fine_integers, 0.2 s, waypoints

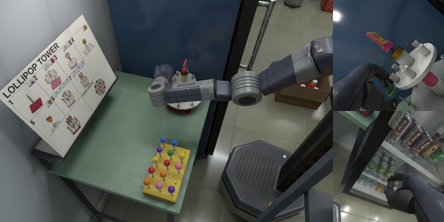R 199 -197 811, -1 0 -100, 100 -2 -1, 0, tips 33 78 95, 29 110 122, 6 40 64, -10 37 59, -22 38 55. L 637 153 930, 35 -46 -81, -14 83 -53, 34, tips 14 -22 125, 24 -71 125, 6 -71 125, -10 -41 63, -21 -39 57. Base. Camera 260 831 1652, 31 -55 -78, -88 -47 -1
19905,-19686,81058,-22382,-21997,104,0,3317,7798,9503,2903,10993,12151,558,4019,6401,-1004,3736,5854,-2229,3773,5465,63683,15268,93030,-3423,27097,-7549,3427,1447,-2201,12467,2406,-7142,12541,588,-7114,12498,-998,-4096,6264,-2142,-3943,5694,0,0,0

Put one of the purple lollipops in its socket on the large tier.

19915,-19704,81047,-22383,-21999,117,0,3321,7812,9463,2830,10921,12191,568,4067,6397,-1004,3736,5886,-2205,3779,5482,63658,15328,93195,-3422,27096,-7549,3483,1462,-2262,12470,2403,-7151,12539,585,-7172,12495,-1002,-4059,6480,-2069,-3955,5980,11,9,2
